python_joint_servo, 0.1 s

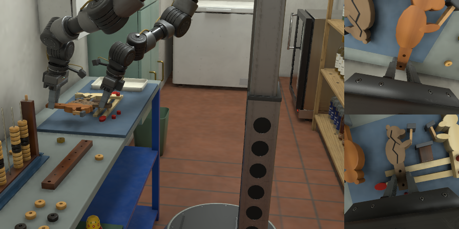R joints 27 -9 -67 61 -4 -70 69, 474 88 51, 37 1 -93, 3 -100 0, 25. L joints 50 13 -62 44 -55 -39 -83, 624 198 75, 21 1 -98, -3 100 1, 25. Torso joints 945. Base. Camera -49 1615 606, 16 -92 -35, -98 -17 1
right.servo_j([0.467, -0.150, -1.165, 1.066, -0.064, -1.228, 1.206])
right.gripper.move(0.025)
left.servo_j([0.881, 0.231, -1.084, 0.769, -0.952, -0.687, -1.451])
left.gripper.move(0.025)
torso.move(0.945)
base.move(0.000, 0.000, 0.000)

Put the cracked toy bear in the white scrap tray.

right.servo_j([0.464, -0.136, -1.147, 1.141, -0.074, -1.289, 1.197])
right.gripper.move(0.000)
left.servo_j([0.881, 0.231, -1.084, 0.769, -0.954, -0.687, -1.451])
left.gripper.move(0.000)
